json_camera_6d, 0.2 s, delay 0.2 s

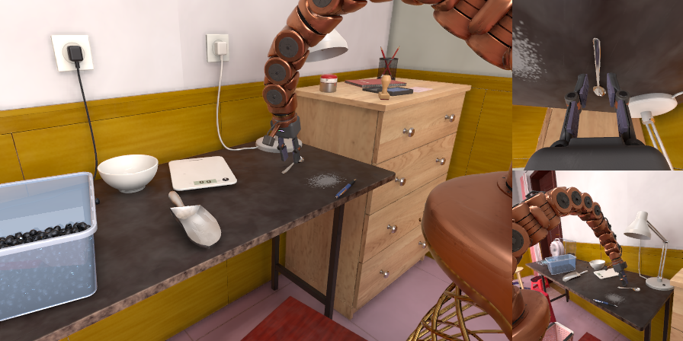R 103 -43 1035, 18 76 62, -85 -20 49, 28. Camera 390, 0 -93 -37
{"arm": {"position": [0.103, -0.043, 1.035], "rotation": [-0.499, 0.617, -0.608, -0.847, -0.199, 0.493], "gripper": 0.028}}

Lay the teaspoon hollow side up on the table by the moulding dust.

{"arm": {"position": [0.102, -0.032, 1.037], "rotation": [-0.506, 0.615, -0.605, -0.842, -0.201, 0.501], "gripper": 0.028}}
